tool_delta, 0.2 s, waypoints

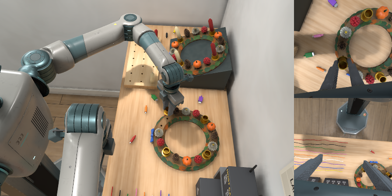R -130 714 260, 0 100 0, 14 0 99, 128. L 92 986 619, 0 100 0, 54 0 -84, 28. Base. Camera 1091, 0 82 57, 100 1 0

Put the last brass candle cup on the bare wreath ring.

R499500500 L501501532500500500472 B500500500
